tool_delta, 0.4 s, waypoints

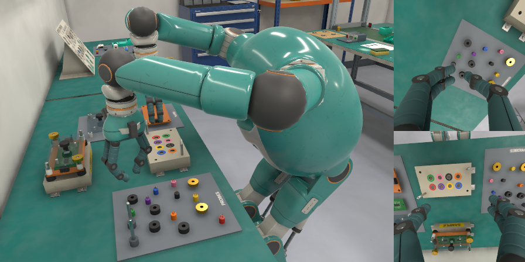R -142 360 837, 0 100 0, 26 0 -97, 110, tips 0 -64 146, 12 63 147, -12 63 147. L -168 405 596, -5 100 2, 77 3 64, 15, tips 0 17 146, 12 -15 146, -12 -15 146. Base. Camera 1347, -2 46 89, 100 5 0

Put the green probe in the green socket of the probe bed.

R521345512500500459501t500500500i500500500m500500500 L511500583504496507501t500500500i500500501m500500501
